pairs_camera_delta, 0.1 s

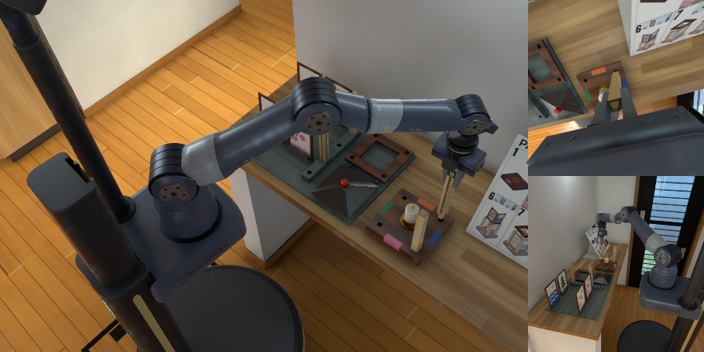R 461 8 1330, 10 63 77, 71 50 -49, 19. Base. Camera 1298, -11 -62 -78

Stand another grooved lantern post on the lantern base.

position x=+0 y=+3 z=+5 rotation rx=+0.0 ry=+0.1 rz=+0.0 grip=-19 | base forward=+0 left=+0 turn_left=+0.0
